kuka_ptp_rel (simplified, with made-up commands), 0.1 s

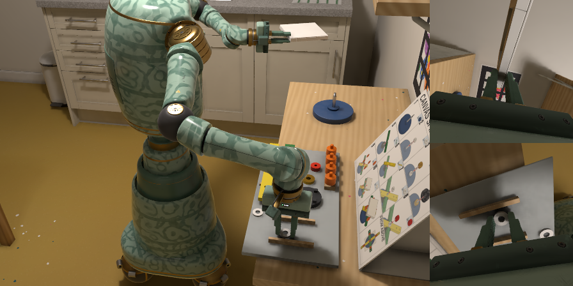R joints 120 120 -114 78 -130 100 -125, 157 -730 32, 1 0 -100, -82 57 -1, 26. L joints 68 42 -90 125 -9 -75 -156, 539 72 175, 94 -35 -3, 3 0 100, 15. Torso joints 310. Base. Camera -225 -1453 870, 23 79 -57, 95 -31 -5

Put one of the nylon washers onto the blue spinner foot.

R: PTP_REL {A1 -2.24, A2 -0.25, A3 3.73, A4 1.92, A5 -0.74, A6 3.09, A7 0.07}
R: GRIP(15.6)
L: PTP_REL {A1 -0.11, A2 -0.09, A3 -0.08, A4 -0.22, A5 -0.18, A6 0.09, A7 0.09}
L: GRIP(7.4)
SET_torso({t1 1.1})
